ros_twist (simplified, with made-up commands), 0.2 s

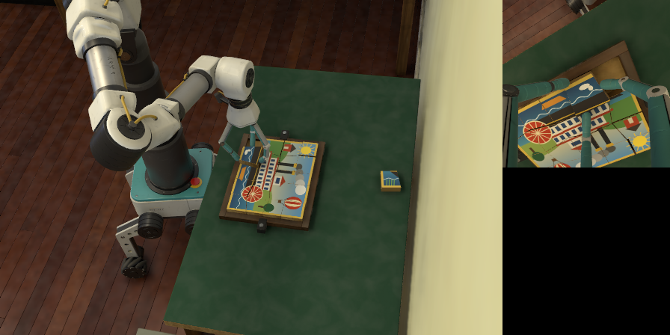R 332 -296 43, 1 0 -100, 94 33 1, 57, tips 0 -36 199, 27 15 199, -33 19 199. Base. Camera 470 -1375 1354, -8 62 -78, 99 0 -10

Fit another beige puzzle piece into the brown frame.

twist: {linear: {x: -0.007, y: 0.000, z: -0.025}, angular: {x: -0.13, y: -0.32, z: -0.01}}
gripper: {position: 0.043}
thumb: {thumb_x: 0.000, thumb_y: 0.000, thumb_z: 0.000}
index: {index_x: 0.000, index_y: 0.000, index_z: 0.000}
middle: {middle_x: 0.000, middle_y: 0.000, middle_z: 0.000}
cmd_vel: {linear: {x: 0.000, y: 0.000}, angular: {z: 0.00}}
